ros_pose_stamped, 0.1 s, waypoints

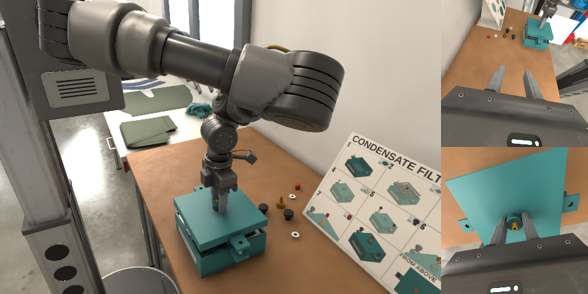R 318 -275 954, 0 -1 -100, 4 -100 1, 31. L 488 239 1100, -2 -85 -53, -100 1 1, 40. Base. Camera 81 -813 1454, 36 80 -48, 91 -41 0
right_pose: {position: {x: 0.3182, y: -0.2746, z: 0.9541}, orientation: {x: 1.000, y: 0.020, z: -0.002, w: 0.003}}
right_gripper: {position: 0.0314}
left_pose: {position: {x: 0.4875, y: 0.2392, z: 1.1001}, orientation: {x: 0.616, y: -0.621, z: 0.337, w: 0.348}}
left_gripper: {position: 0.0400}
base: {forward: 0.0000, left: 0.0000, turn_left: 0.000}

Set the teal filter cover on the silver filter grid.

right_pose: {position: {x: 0.3190, y: -0.2741, z: 0.9445}, orientation: {x: 1.000, y: 0.025, z: 0.000, w: -0.002}}
right_gripper: {position: 0.0000}
left_pose: {position: {x: 0.4867, y: 0.2392, z: 1.0994}, orientation: {x: 0.616, y: -0.621, z: 0.338, w: 0.348}}
base: {forward: -0.0001, left: 0.0000, turn_left: -0.001}
